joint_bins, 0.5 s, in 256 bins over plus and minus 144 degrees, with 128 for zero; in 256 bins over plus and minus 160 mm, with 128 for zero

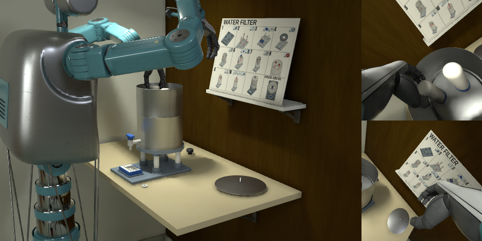R joints 107 53 -63 109 -99 95 -137, 490 -240 497, -1 0 -100, 99 17 -1, 47, tips 15 16 125, 24 77 125, 6 78 125. L joints 114 24 -98 120 67 -91 105, 457 63 348, 1 0 -100, -99 -16 -1, 46, tips 15 -16 125, 24 -77 125, 6 -77 125. Torso joints 316. Base. Camera -395 -1467 618, 53 82 -23, 84 -54 1

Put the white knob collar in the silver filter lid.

128 128 128 128 128 128 128 124 128 128 128 128 128 128 128 128 128 128 128 128 128 128 129 126 59 129 113 125 127 136 127 127 135 126 128 128 128 128
